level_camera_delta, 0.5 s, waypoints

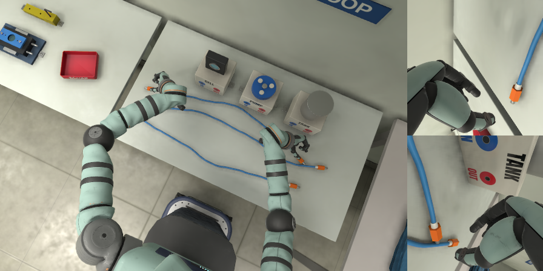R 381 1147 145, 45 63 -63, 74 14 66, 18, tips 13 18 105, 13 60 105, 5 37 62. L -194 1128 416, -71 70 1, -16 -15 -98, 17, tips 13 -18 105, 13 -60 105, 5 -36 62. Base. Camera 1214, 0 98 18, 100 0 0

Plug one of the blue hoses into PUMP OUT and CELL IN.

R500508500500506500500t500500500i500500500m500500499 L495525509503502513500t500500500i500500500m500501500 B500500500
